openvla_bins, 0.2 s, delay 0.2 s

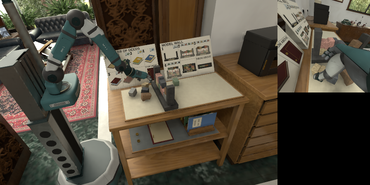R 44 -90 1198, 25 39 89, 95 10 -31, 65, tips 15 7 125, 24 87 126, 6 86 125. Base. Camera 733, -11 -80 -59

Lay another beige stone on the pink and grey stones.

130 138 135 128 128 128 138 128 129 128 128 126 128 128 126 128 128 128 128
